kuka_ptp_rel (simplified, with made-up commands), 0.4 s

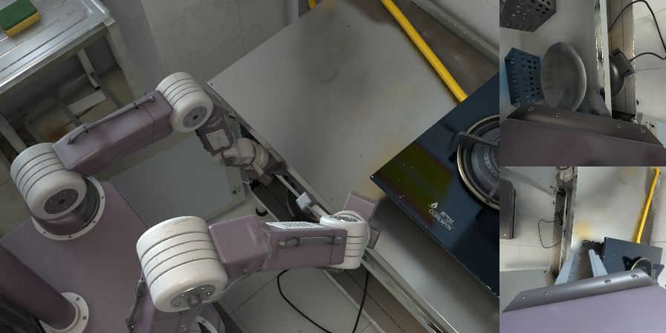R joints 18 8 123 44 33 15, 454 -210 680, 47 25 -85, 79 32 53, 30. L joints -4 86 87 159 34 -86, 568 99 306, 60 -25 -76, -70 29 -65, 32. Torso joints 489. Camera 81 -485 1729, 25 41 -88, 77 -63 -8

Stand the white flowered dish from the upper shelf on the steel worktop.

R: PTP_REL {A1 0.16, A2 -0.10, A3 0.10, A4 0.06, A5 0.07, A6 -0.19}
L: PTP_REL {A1 0.01, A2 -0.05, A3 0.07, A4 -0.03, A5 -0.01, A6 -0.01}
L: GRIP(0.1)
